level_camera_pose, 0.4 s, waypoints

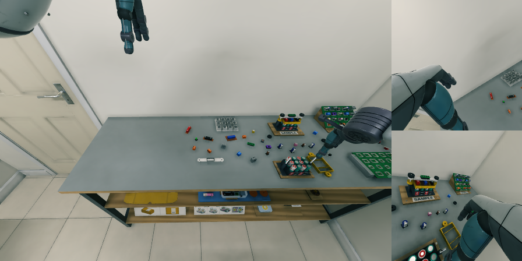R 580 494 394, 0 100 2, 79 -1 61, 60, tips 21 3 153, 21 113 155, 9 54 93. L -168 93 465, 0 100 0, 2 0 -100, 119, tips 21 14 152, 30 -130 154, 6 -130 154. Base. Camera 646, 0 70 72, 100 0 0
R645624348500600502579499561060t500500500i500500500m500500500 L458523366500600500502500400119t500500500i500500500m500500500 B500500500

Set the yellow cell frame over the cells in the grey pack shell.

R656626350500600501596499529061
